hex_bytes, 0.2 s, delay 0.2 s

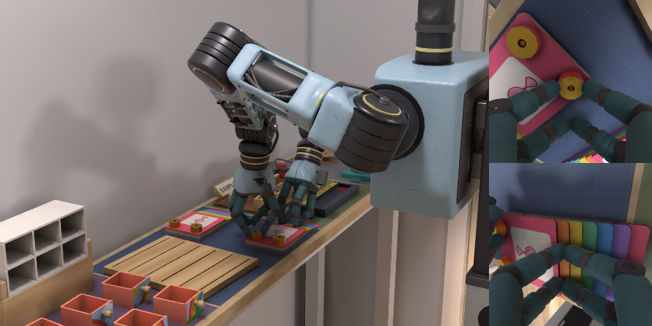R 97 614 1594, -27 84 -47, 42 54 73, 0, tips 19 -10 131, 19 1 126, -19 -2 126, -19 -15 130. L 13 596 1531, -3 100 8, -96 -1 -27, 18, tips 19 18 130, 19 -17 131, -19 -6 126, -19 6 127. Base. Camera 1455, 0 29 96, 100 1 0

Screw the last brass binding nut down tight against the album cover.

800800800800800800FFF8008008008008008008008008008008008008177A880486B80CD7DF83800800800800800800800800800800800800800800800
